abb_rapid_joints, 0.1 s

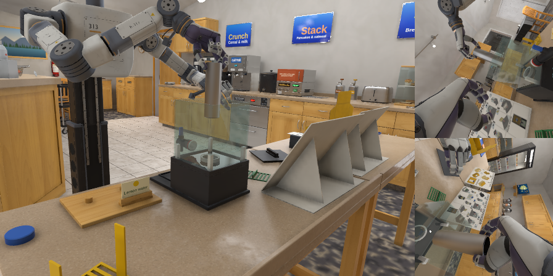R joints 66 1 -52 85 33 -76 -27, 647 106 1195, 62 -16 -77, 25 97 0, 42, tips 16 16 124, 24 73 126, 7 74 125, -10 43 56, -22 42 51. L joints -22 62 1 120 15 -5 11, 518 323 1053, 77 0 -64, -49 64 -59, 28, tips 15 -25 124, 23 -68 125, 6 -68 125, -10 -40 66, -21 -39 59. Torso joints 821. Camera 1266 -516 1174, -70 68 -23, 69 72 4
T_ROB_R: MoveAbsJ [66.1,0.8,-51.5,85.3,33.0,-75.9,-26.8], vmax, fine, tool0;
T_ROB_R: g_MoveTo 42.5;
T_ROB_R: Set_thumb [16.1,16.2,124.5];
T_ROB_R: Set_index [24.4,73.3,125.5];
T_ROB_R: Set_middle [6.7,74.0,125.2];
T_ROB_R: Set_ring [-10.1,42.7,55.6];
T_ROB_R: Set_little [-22.1,42.2,50.5];
T_ROB_L: MoveAbsJ [-21.7,62.2,0.6,119.9,15.1,-4.7,11.4], vmax, fine, tool0;
T_ROB_L: g_MoveTo 27.9;
T_ROB_L: Set_thumb [14.9,-24.8,124.3];
T_ROB_L: Set_index [23.1,-67.6,124.8];
T_ROB_L: Set_middle [5.8,-68.0,125.2];
T_ROB_L: Set_ring [-9.7,-40.0,65.9];
T_ROB_L: Set_little [-21.1,-39.3,59.2];
Set_torso [820.6];

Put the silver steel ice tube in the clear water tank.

T_ROB_R: MoveAbsJ [60.6,2.3,-54.0,85.8,29.6,-70.8,-26.4], vmax, fine, tool0;
T_ROB_R: g_MoveTo 27.4;
T_ROB_R: Set_thumb [18.0,46.2,116.4];
T_ROB_R: Set_index [22.0,57.1,121.6];
T_ROB_R: Set_middle [5.9,58.6,120.3];
T_ROB_R: Set_ring [-10.3,43.0,55.4];
T_ROB_R: Set_little [-21.7,42.2,50.5];
T_ROB_L: g_MoveTo 28.0;
T_ROB_L: Set_thumb [15.0,-24.3,124.3];
T_ROB_L: Set_index [22.6,-67.8,125.1];
T_ROB_L: Set_middle [5.8,-68.0,125.1];
T_ROB_L: Set_ring [-9.8,-39.9,65.9];
T_ROB_L: Set_little [-21.6,-39.5,58.6];
